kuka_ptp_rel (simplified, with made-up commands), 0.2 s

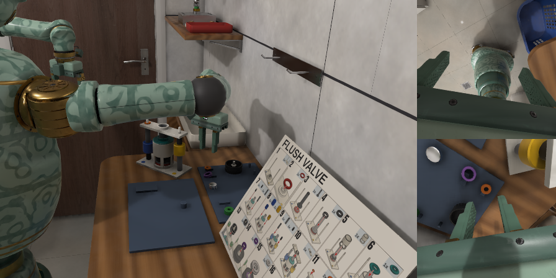R joints 105 56 -107 87 124 -95 66, 527 -364 94, 0 0 -100, 11 99 0, 36. L joints 122 38 -106 108 -104 100 -145, 456 162 201, 0 0 -100, 0 -100 0, 110. Torso joints 316. Base. Camera -426 -845 594, 82 41 -40, 46 -89 3

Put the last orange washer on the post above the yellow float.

R: PTP_REL {A1 -3.43, A2 -0.26, A3 0.04, A4 -0.67, A5 -3.35, A6 3.96, A7 -1.12}
L: PTP_REL {A1 -0.04, A2 0.04, A3 0.00, A4 0.09, A5 -0.03, A6 -0.05, A7 0.07}
